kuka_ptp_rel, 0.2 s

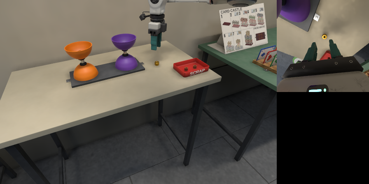R joints 59 69 -95 97 -109 87 -1, 770 -41 112, -3 4 -100, 64 -77 -5, 42. Torso joints 547. Base. Camera 20 346 461, 74 -27 -61, -38 -92 -5

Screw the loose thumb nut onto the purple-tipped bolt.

PTP_REL {A1 0.45, A2 -1.94, A3 -2.87, A4 -1.01, A5 -3.93, A6 -2.55, A7 -0.05}
